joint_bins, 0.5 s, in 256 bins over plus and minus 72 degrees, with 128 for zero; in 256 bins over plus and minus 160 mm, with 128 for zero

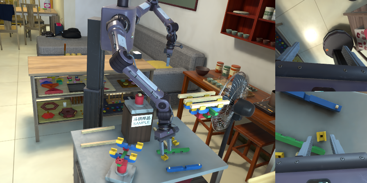R joints 35 65 -72 71 -40 -18 -51, 442 -517 59, 19 -17 -97, -69 -73 0, 44. L joints -46 120 25 118 -59 7 138, 397 331 290, 0 0 -100, 0 -100 0, 110. Torso joints 900. Base. Camera 357 -1580 854, -8 91 -41, 99 14 10

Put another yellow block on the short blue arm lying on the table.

127 120 126 117 132 129 124 103 128 128 128 128 128 128 128 255 128 128 128 128
